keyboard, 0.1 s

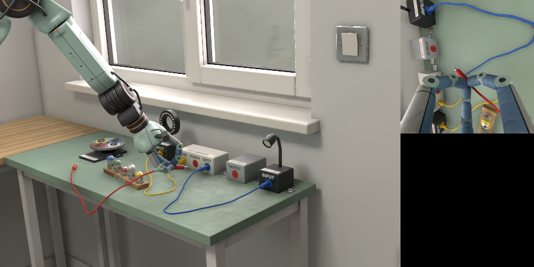R -107 523 1527, 51 85 16, -84 52 -11, 1, tips 0 -8 131, 9 3 134, -8 2 134. Base. Camera 601, -2 27 96, 100 6 0

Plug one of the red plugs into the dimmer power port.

> d5 f7 w19 q6 l1 x1
